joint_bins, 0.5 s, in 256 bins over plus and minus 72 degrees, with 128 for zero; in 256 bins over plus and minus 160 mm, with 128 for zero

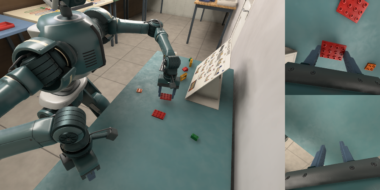R joints 118 105 -108 130 -90 101 -24, 269 -421 151, 0 0 -100, 77 -64 0, 39. L joints 86 28 -99 95 -95 79 -22, 465 95 48, 1 0 -100, -100 -1 -1, 63. Torso joints 322. Base. Camera 445 -595 632, -12 74 -66, 98 21 5

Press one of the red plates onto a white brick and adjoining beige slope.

128 128 128 128 128 128 128 90 135 158 127 138 133 130 105 126 127 128 128 128
